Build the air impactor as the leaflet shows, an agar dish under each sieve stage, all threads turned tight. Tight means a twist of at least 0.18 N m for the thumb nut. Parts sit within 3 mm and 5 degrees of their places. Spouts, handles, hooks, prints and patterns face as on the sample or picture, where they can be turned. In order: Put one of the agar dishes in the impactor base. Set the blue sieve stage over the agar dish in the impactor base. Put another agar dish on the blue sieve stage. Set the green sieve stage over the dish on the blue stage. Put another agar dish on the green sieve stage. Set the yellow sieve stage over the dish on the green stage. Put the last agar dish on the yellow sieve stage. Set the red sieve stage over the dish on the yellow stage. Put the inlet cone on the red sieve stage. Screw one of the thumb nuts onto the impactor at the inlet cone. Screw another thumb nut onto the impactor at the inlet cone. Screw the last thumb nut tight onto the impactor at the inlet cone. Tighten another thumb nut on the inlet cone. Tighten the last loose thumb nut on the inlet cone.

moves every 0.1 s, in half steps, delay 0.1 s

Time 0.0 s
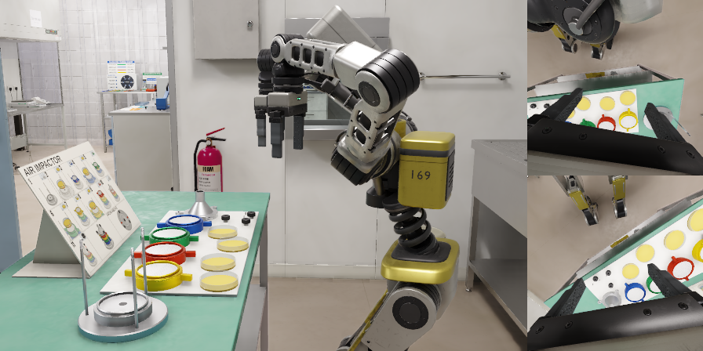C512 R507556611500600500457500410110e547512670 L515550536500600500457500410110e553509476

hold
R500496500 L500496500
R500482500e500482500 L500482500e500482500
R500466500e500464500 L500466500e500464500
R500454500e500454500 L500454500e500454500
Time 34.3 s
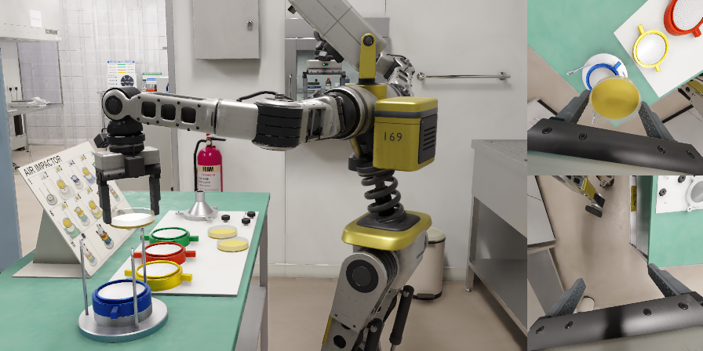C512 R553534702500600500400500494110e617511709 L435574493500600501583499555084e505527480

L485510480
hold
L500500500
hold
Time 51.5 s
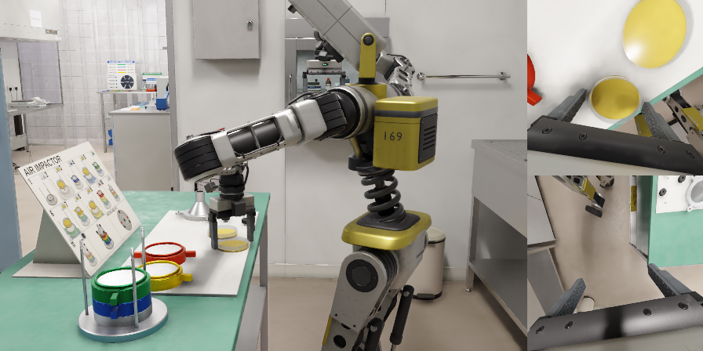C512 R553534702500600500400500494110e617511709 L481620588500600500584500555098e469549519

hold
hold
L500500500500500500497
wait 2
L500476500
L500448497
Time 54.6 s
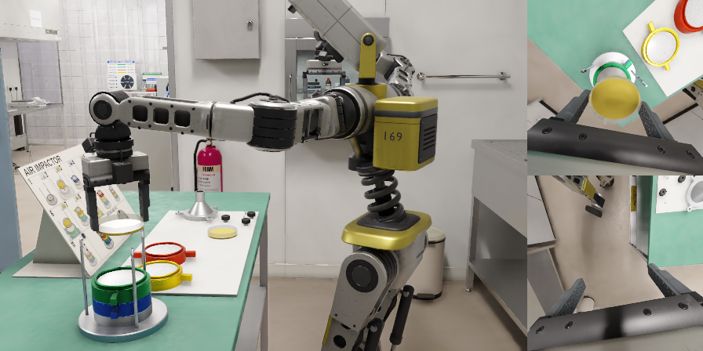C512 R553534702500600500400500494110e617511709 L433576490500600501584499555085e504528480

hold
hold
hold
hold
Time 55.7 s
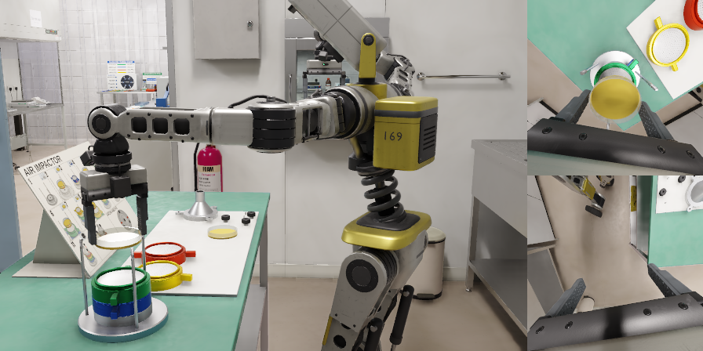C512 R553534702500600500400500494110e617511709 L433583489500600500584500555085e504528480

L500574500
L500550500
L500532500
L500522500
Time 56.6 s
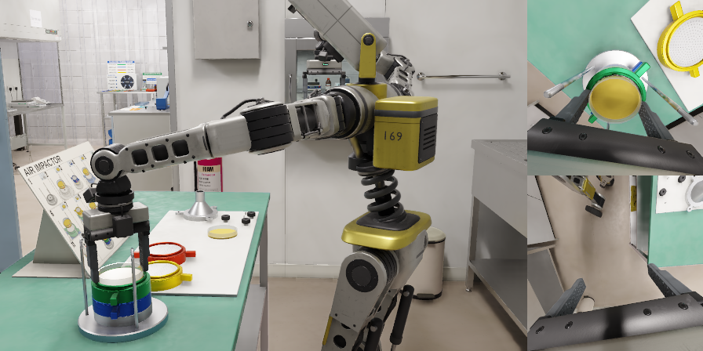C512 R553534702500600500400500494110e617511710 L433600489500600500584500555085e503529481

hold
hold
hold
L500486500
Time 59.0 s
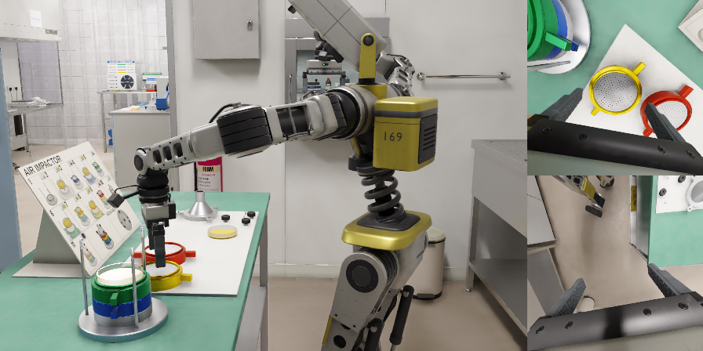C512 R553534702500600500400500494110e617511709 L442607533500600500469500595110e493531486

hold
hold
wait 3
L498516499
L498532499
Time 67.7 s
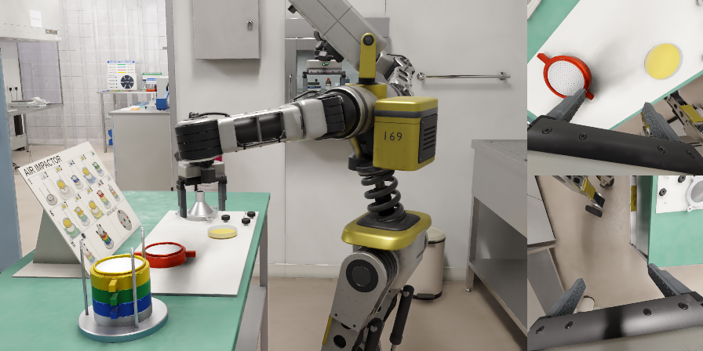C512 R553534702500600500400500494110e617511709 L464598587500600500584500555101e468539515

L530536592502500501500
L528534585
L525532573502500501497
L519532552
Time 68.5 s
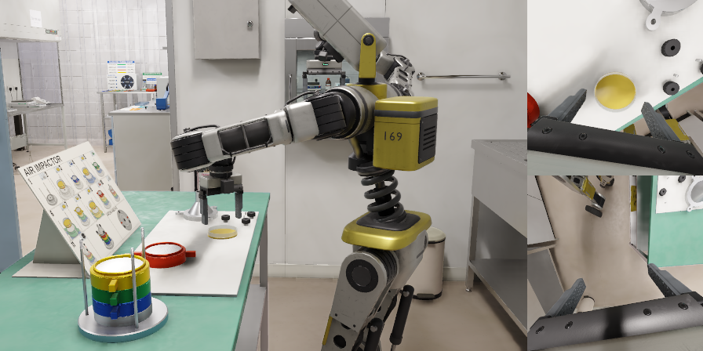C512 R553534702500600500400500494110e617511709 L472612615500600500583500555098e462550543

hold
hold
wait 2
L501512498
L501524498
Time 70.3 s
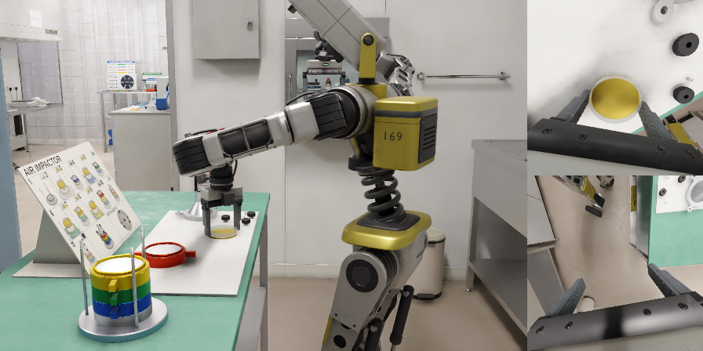C512 R553534702500600500400500494110e617511709 L473620614500600500584500555084e463552544

L500500500500500500490
L500500500500500500490
hold
hold
L500500500500500500508
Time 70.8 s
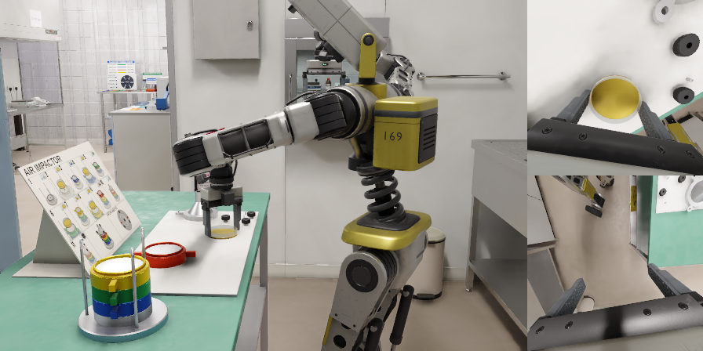C512 R553534702500600500400500494110e617511709 L473620614500600500584500555083e463552544

hold
hold
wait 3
L500476500
L500450497
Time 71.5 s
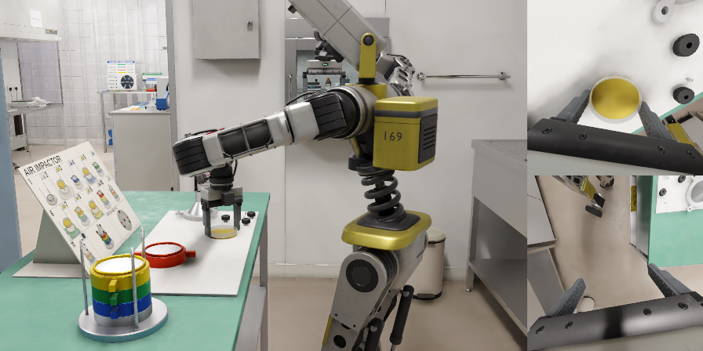C512 R553534702500600500400500494110e617511709 L473618614500600500584500555084e463552544

L495426488
L490416471
L480430442
L474452416
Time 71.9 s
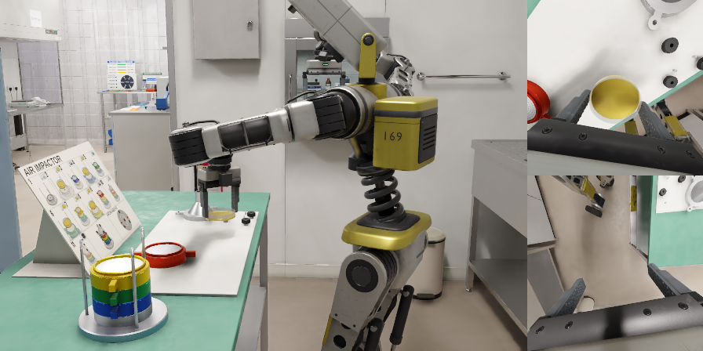C512 R553534702500600500400500494110e617511709 L471603610500600501584500555084e462546540

L468466404
L467468402
L468468404
L468466404
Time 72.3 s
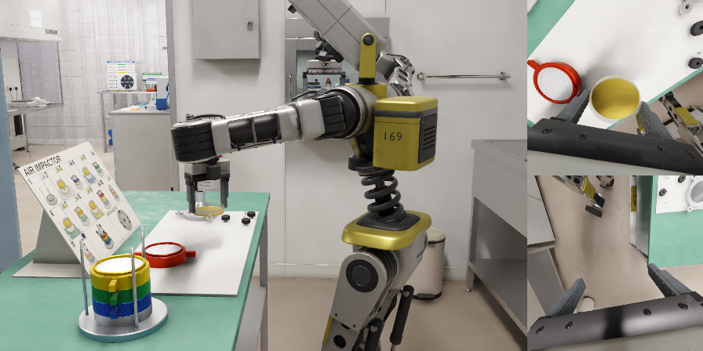C512 R553534702500600500400500494110e617511709 L465596589500600501584500555084e466540519

L468468404
L467468402
L467468402
L468466404
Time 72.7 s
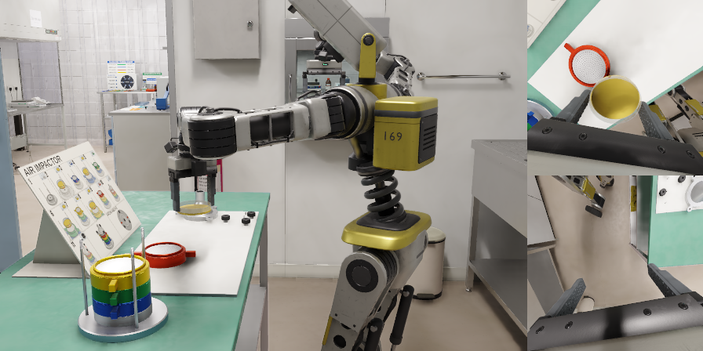C512 R553534702500600500400500494110e617511709 L457588565500600500584500555084e481534497

L468466404
L467468402
L468468404
L467468405
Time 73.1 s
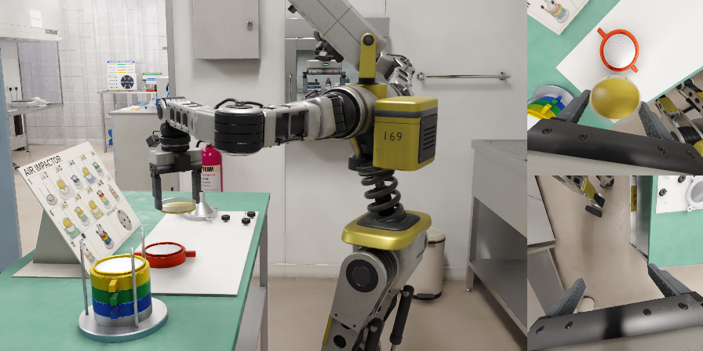C512 R553534702500600500400500494110e617511709 L451581547499600500584500555084e490531488

L467470402e540496474
L468472401e536502478
L468480401
L467488399500500500500
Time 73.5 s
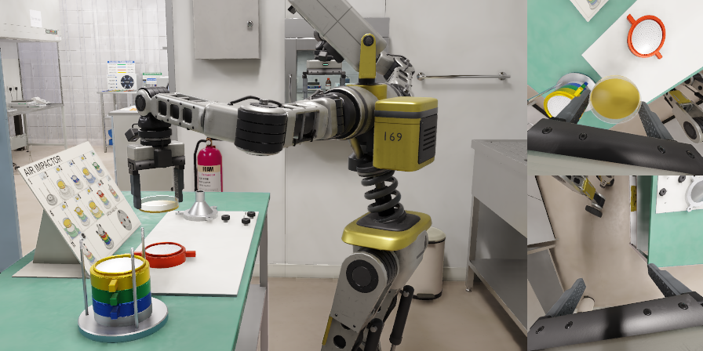C512 R553534702500600500400500494110e617511709 L444575526499600500584500555084e500530482

L465494398
L465498398
L467502399
L469504406
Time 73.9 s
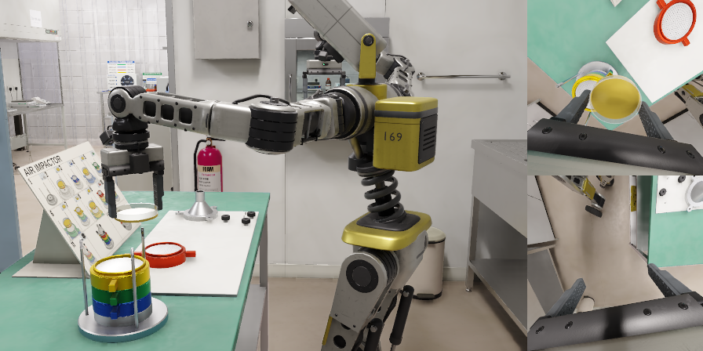C512 R553534702500600500400500494110e617511709 L437574503500600501584500555084e505529480

L476508428
L484512453
L492510478
hold
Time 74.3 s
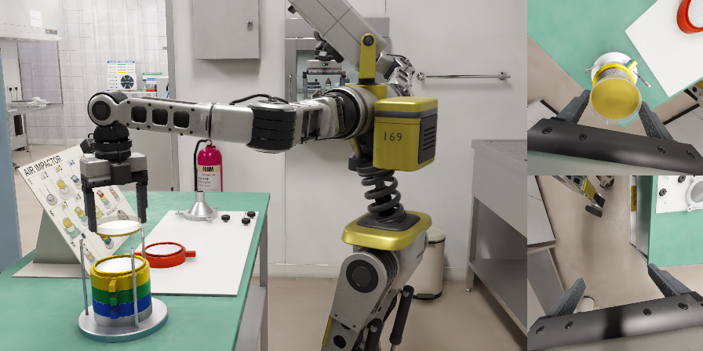C512 R553534702500600500400500494110e617511709 L433576489500600500584500555084e504528480

hold
hold
hold
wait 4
L500518500
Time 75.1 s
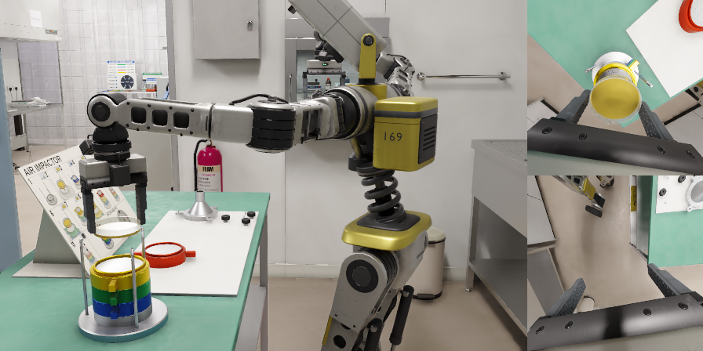C512 R553534702500600500400500494110e617511709 L433576489499600500584500555084e504528480

L500538500
L500556500e498506499
L500562500e498510499
L500550500
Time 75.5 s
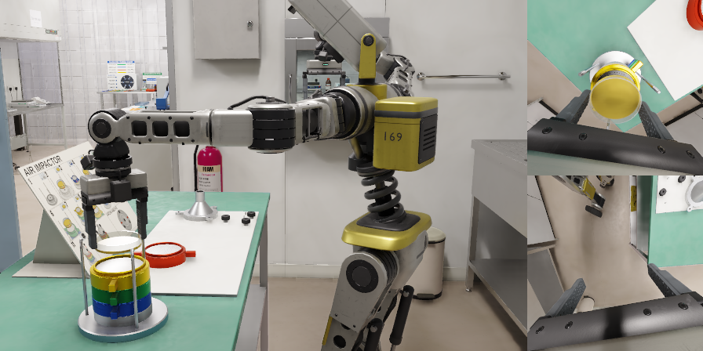C512 R553534702500600500400500494110e617511709 L433585489500600500584500555084e504529480

L500534500
L500522500
L500518500
hold
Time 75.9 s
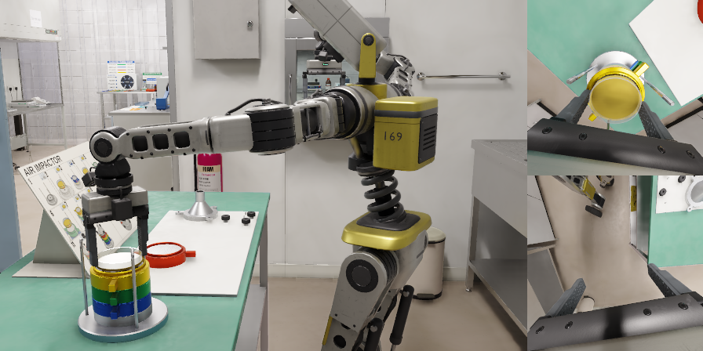C512 R553534702500600500400500494110e617511709 L433593489499600500584500555084e504529480

hold
hold
L500500500
L500500500500500500513
hold
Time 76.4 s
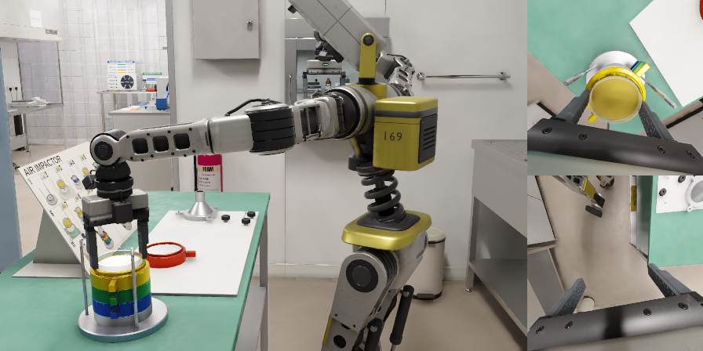C512 R553534702500600500400500494110e617511709 L433593489499600500584500555084e504529480

hold
hold
L500496500
L500476500
L500450500
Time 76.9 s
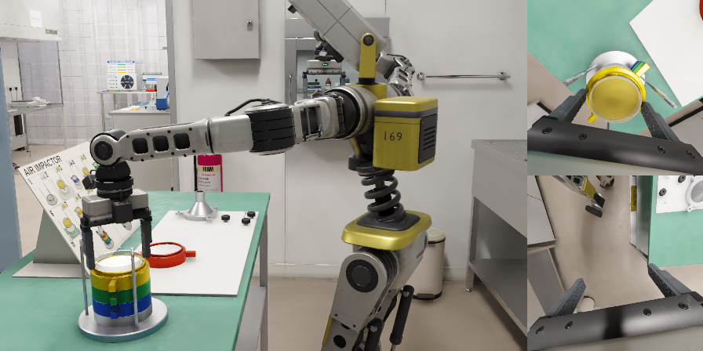C512 R553534702500600500400500494110e617511709 L433592489500600500584500555097e504529480

L501422506500498500500
L502408517500492497500
L505434554500474497500
L507470589500454500500
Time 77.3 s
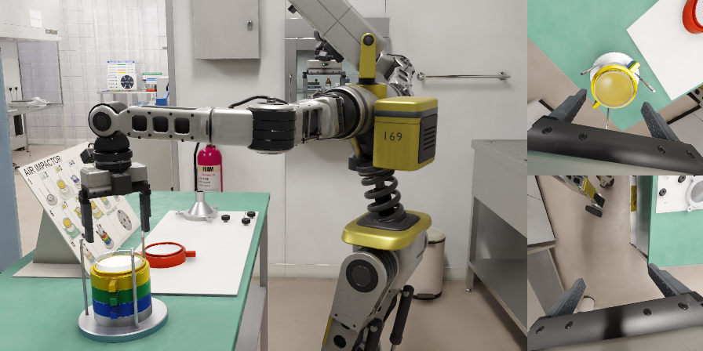C512 R553534702500600500400500494110e617511709 L433578491500600500582500557097e504529480

L509494609500446500500
L512504611500444500500
L512510611500442500500
L510516610500440500503
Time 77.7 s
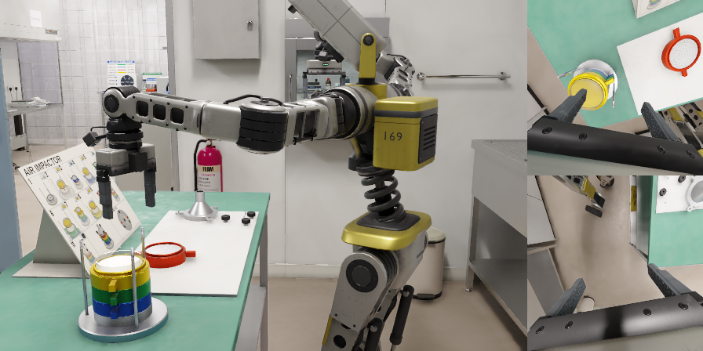C512 R553534702500600500400500494110e617511709 L435574512500600500556500583097e500529482

L510530607500440500500
L509544601500440500504
L509558593500440500500
L508568587500440500503
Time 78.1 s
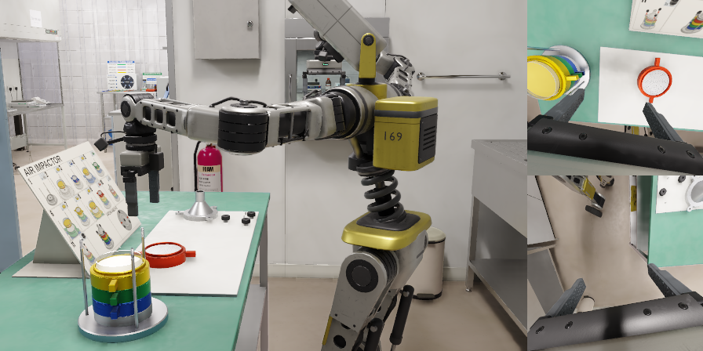C512 R553534702500600500400500494110e617511709 L437580535500600500515500599104e491531488

L509572586500442500500
L509572583502442501500e456516541
L507566579502446501500
L505558569502454501503
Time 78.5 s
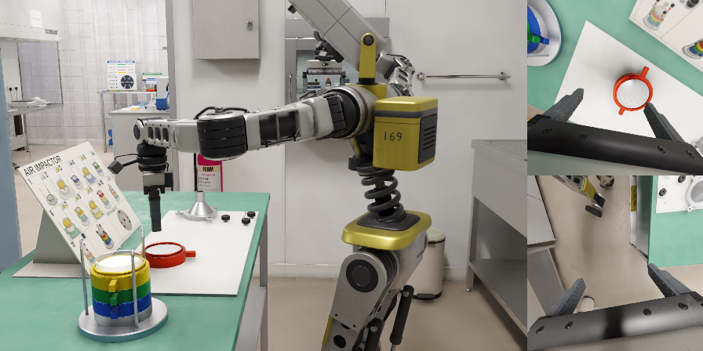C512 R553534702500600500400500494110e617511709 L438596554500600500472500596107e481534496

L506552549500468500500
L504538529500480500500
L501520511
L500506503
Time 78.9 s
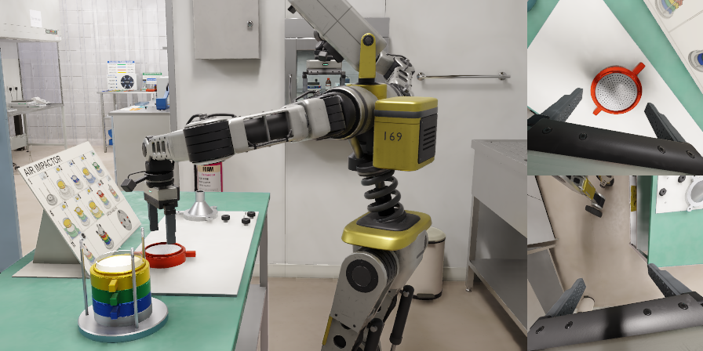C512 R553534702500600500400500494110e617511709 L439606565500600500449500586110e475538504

hold
hold
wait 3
L500516500
L500534500
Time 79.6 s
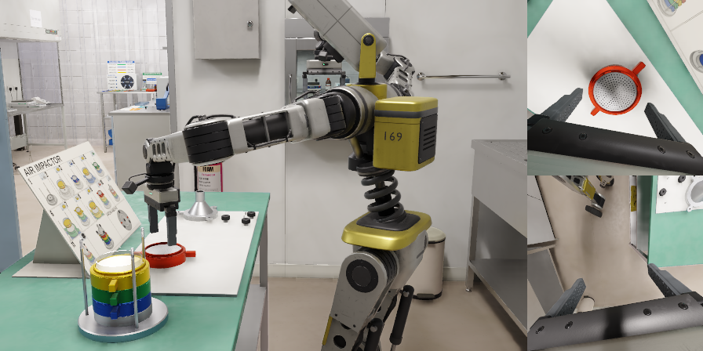C512 R553534702500600500400500494110e617511709 L439607566500600500448500586110e475539504

L500538500
L500530500
L500516500
hold
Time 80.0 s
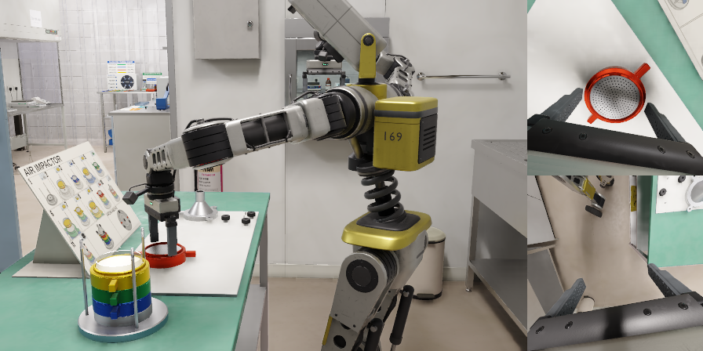C512 R553534702500600500400500494110e617511709 L439614566500600500448500586110e474540505

L500500500
L500500500500500500477
hold
hold
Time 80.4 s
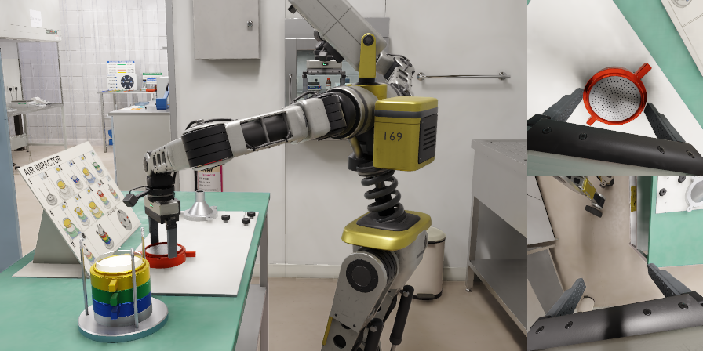C512 R553534702500600500400500494110e617511709 L439615566500600500448500586096e474541505

hold
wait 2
L500478497
L501452493500506500500
L498428477500518500500
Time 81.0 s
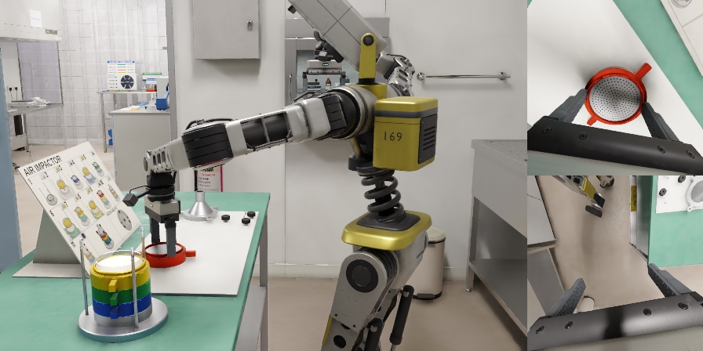C512 R553534702500600500400500494110e617511709 L439612565500600500449500586095e475539504

L496416458500532500500
L494412445500542500500
L493414437500548500500
L494416435500548500500
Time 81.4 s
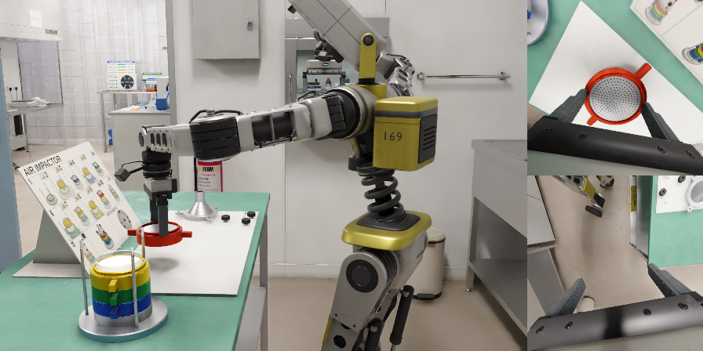C512 R553534702500600500400500494110e617511709 L438597557500600500468500595095e480535498

L494418435500548500500
L494420432500550500500
L492424428501552498500
L491440417500552497500
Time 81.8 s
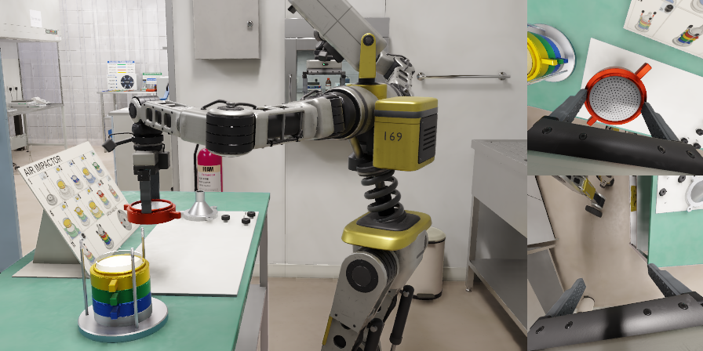C512 R553534702500600500400500494110e617511709 L437579543499600500504500600095e487531491

L490456409500552500500
L491476401500552500500
L489490397500552500500
L489498395500550500500
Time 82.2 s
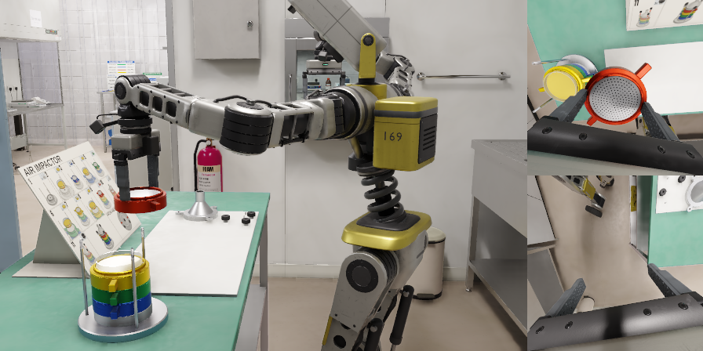C512 R553534702500600500400500494110e617511709 L436569524500600501542499591095e495530485

L490500396499550502500e529504480
L491502399499548502500
L491502404500546500500
L493506427500536500500
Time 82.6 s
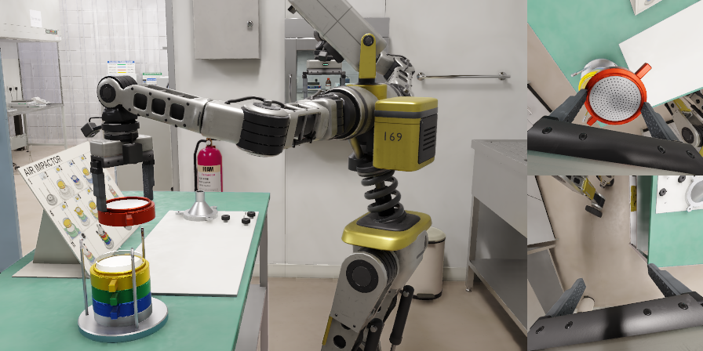C512 R553534702500600500400500494110e617511709 L434569501500600500571500570095e501530482

L496510452500524500500
L498508477
L499502494499504502500
hold
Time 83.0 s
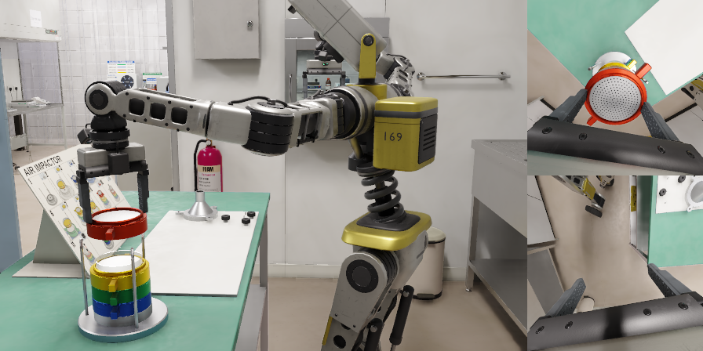C512 R553534702500600500400500494110e617511709 L433571489500600501583500555095e503529481

hold
hold
L500500500
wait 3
L500522500
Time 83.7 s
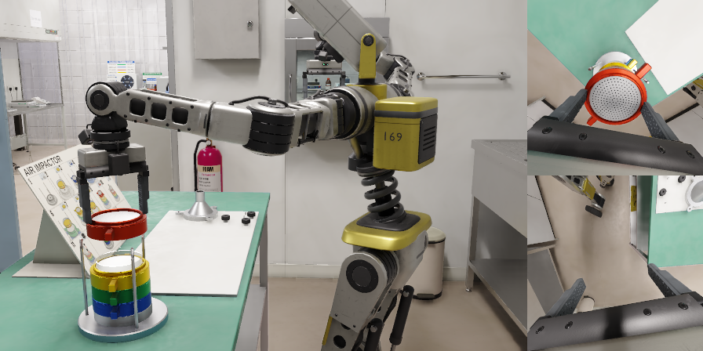C512 R553534702500600500400500494110e617511709 L433571489500600500584500555095e503529481

L500546500
L500556500
L502552501
L502540501
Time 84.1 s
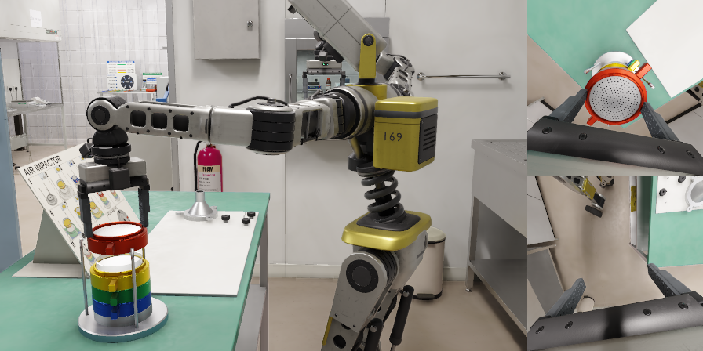C512 R553534702500600500400500494110e617511709 L433581489500600500584500555095e504529480

L500528500
L500522500
L500518500
L500510500
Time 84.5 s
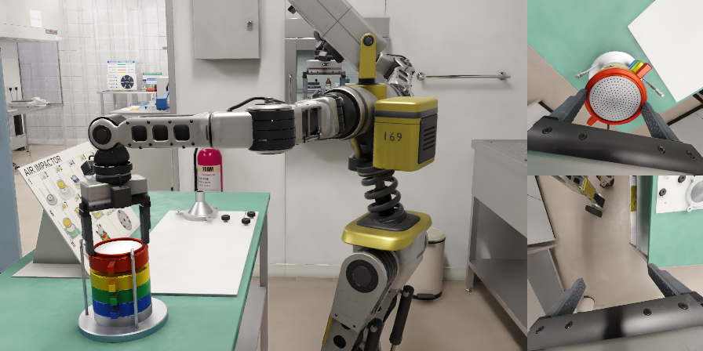C512 R553534702500600500400500494110e617511709 L433587489500600500584500555095e504529480

hold
hold
hold
L500500500500500500513
hold
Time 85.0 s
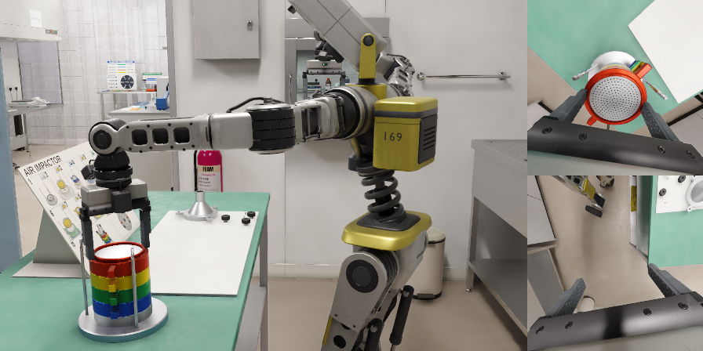C512 R553534702500600500400500494110e617511709 L433588489500600500584500555095e504529480

hold
hold
L500486500
L500464500
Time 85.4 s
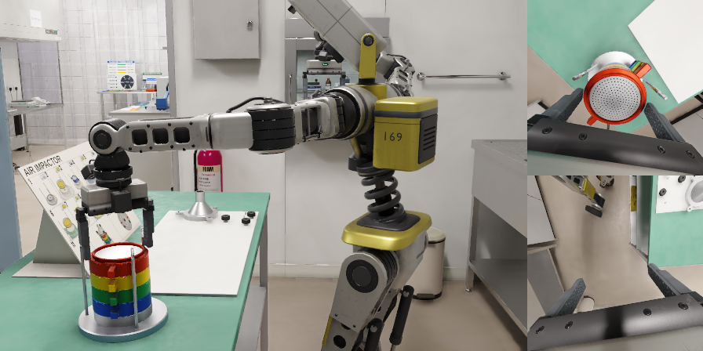C512 R553534702500600500400500494110e617511709 L433588489500600500584500555108e504529480

L501442511e498506499
L504430532
L507444560
L511476587498502499500
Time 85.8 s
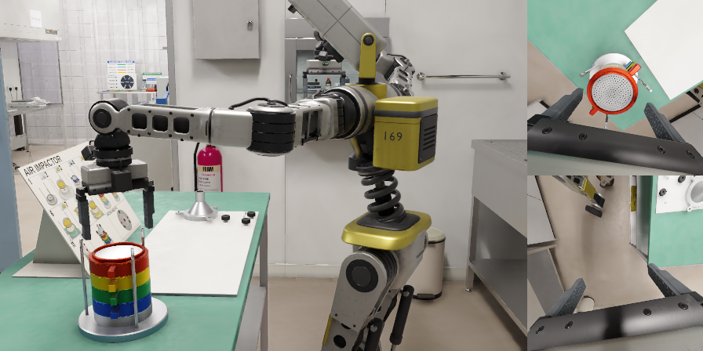C512 R553534702500600500400500494110e617511709 L433575494499600500584501555108e504529481

L513498607
L515506611
L513506610501502498500
L513506610
